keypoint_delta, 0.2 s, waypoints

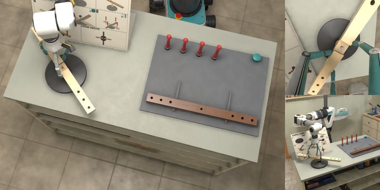R -348 1340 568, -4 100 -3, -82 -5 -56, 85, tips 0 -6 199, 60 37 202, -61 37 200. Base. Camera 1422, -1 96 29, 100 1 0

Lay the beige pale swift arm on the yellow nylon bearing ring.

R499510500489499491512500507t500521491i497483501m504482501 B500500500
